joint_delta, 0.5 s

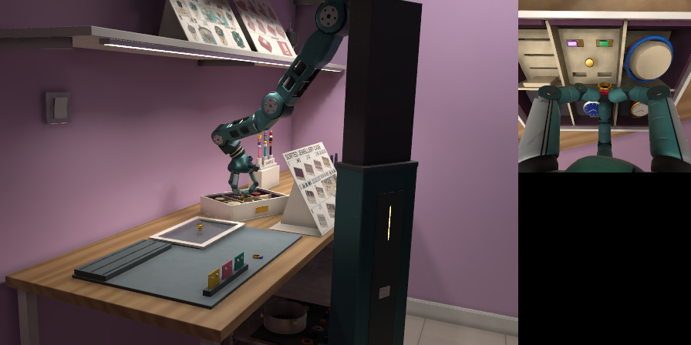R joints -21 31 41 -27 -101 -42, 462 90 70, 0 0 -100, 42 91 0, 11, tips 0 -16 137, 13 8 136, -9 5 134. Torso joints 840. Base. Camera -1090 1134 489, 80 -58 -17, -58 -81 2

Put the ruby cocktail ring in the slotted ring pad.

R495463562500476492496t500502498i498497498m500500500 B500500500
